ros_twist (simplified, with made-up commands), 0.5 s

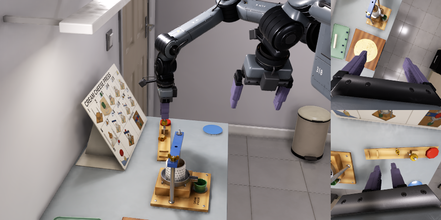R 492 -462 161, -1 1 -100, -2 -100 -1, 28. L 379 173 503, 1 -35 -94, -99 9 -4, 94. Base. Camera 729 1018 907, -14 -89 -44, -99 15 3

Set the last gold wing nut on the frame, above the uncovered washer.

right_twist: {linear: {x: -0.007, y: -0.097, z: -0.159}, angular: {x: 0.01, y: -0.01, z: 0.38}}
right_gripper: {position: 0.028}
left_twist: {linear: {x: 0.000, y: 0.000, z: 0.000}, angular: {x: 0.00, y: 0.00, z: 0.00}}
left_gripper: {position: 0.094}
cmd_vel: {linear: {x: 0.000, y: 0.000}, angular: {z: 0.000}}
